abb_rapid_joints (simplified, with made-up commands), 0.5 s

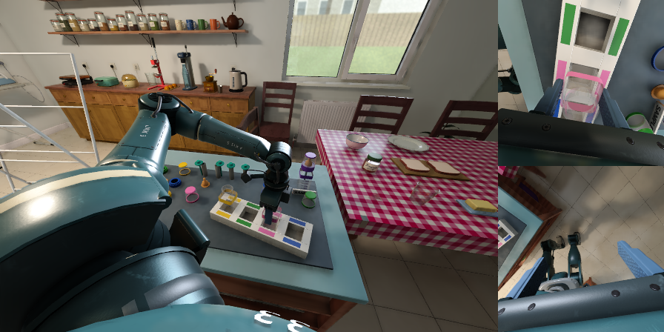R joints -17 142 43 86 -41 104 -150, 393 -276 476, 0 0 -100, 0 -100 0, 110. L joints 104 61 -118 120 -91 73 -13, 381 261 95, -1 -1 -100, 94 35 -2, 55. Torso joints 386. Base. Head 46 36. Camera 90 63 530, 56 58 -59, 72 -69 0
T_ROB_R: MoveAbsJ [-16.9,141.8,42.6,86.1,-40.6,103.7,-149.7], v10, fine, tool0;
T_ROB_R: g_MoveTo 110.0;
T_ROB_L: MoveAbsJ [103.9,61.3,-118.0,119.9,-91.1,73.1,-12.6], v10, fine, tool0;
T_ROB_L: g_MoveTo 54.9;
Set_torso [386.2];
Set_base [0.0,0.0,0.0];
Set_head [46.1,36.1];

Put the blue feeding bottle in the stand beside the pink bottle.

T_ROB_R: MoveAbsJ [-16.9,141.8,42.6,86.2,-40.6,103.7,-149.7], v10, fine, tool0;
T_ROB_L: MoveAbsJ [106.1,62.2,-116.4,120.7,-88.7,76.0,-13.0], v30, fine, tool0;
T_ROB_L: g_MoveTo 60.6;
